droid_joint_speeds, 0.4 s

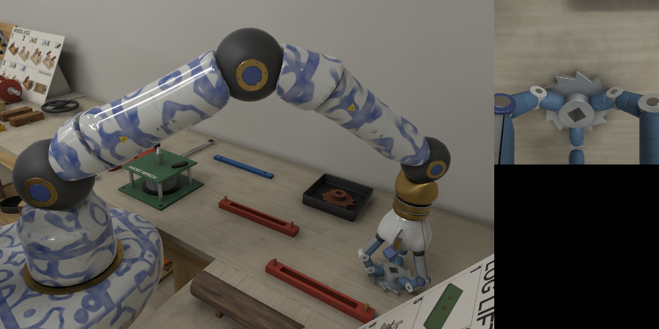R joints 43 53 4 70 -4 56 -108, 503 -378 8, 1 0 -100, 35 94 0, 32, tips 0 -24 132, 21 12 132, -21 12 132. Torso joints 534. Base. Camera -86 -556 517, 63 63 -46, 71 -70 3

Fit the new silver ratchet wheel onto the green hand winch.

[0.00, -0.04, 0.00, 0.00, 0.00, 0.04, 0.00, 0.87, 0.000, 0.000, 0.000, 0.000, 0.000, 0.000, 0.000, 0.000, 0.000, 0.000, 0.000, 0.000, 0.000]
